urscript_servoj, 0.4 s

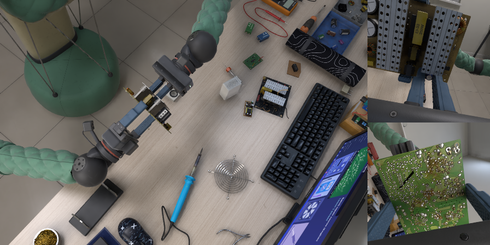R joints 47 35 -28 95 143 -55 25, 835 -147 274, 3 96 29, 0 -29 96, 108. L joints 76 32 -68 98 -57 43 -43, 800 -111 242, -2 -96 -28, -100 2 1, 13. Torso joints 476. Base. Camera 1111 -373 1036, -23 33 -92, 72 69 7
servoj([0.8162, 0.6168, -0.4898, 1.6575, 2.4994, -0.9549, 0.4363]) # right
rq_move(4) # right
servoj([1.3351, 0.5583, -1.1864, 1.7103, -1.0016, 0.7454, -0.7438]) # left
rq_move(225) # left
set_torso([0.476])
set_base([0.000, 0.000, 0.0000])

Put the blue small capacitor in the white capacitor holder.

servoj([0.8154, 0.6152, -0.4883, 1.6573, 2.5008, -0.9543, 0.4347]) # right
rq_move(28) # right
servoj([1.3326, 0.5577, -1.1848, 1.7110, -1.0037, 0.7423, -0.7493]) # left
rq_move(239) # left
set_base([0.000, 0.000, 0.0003])
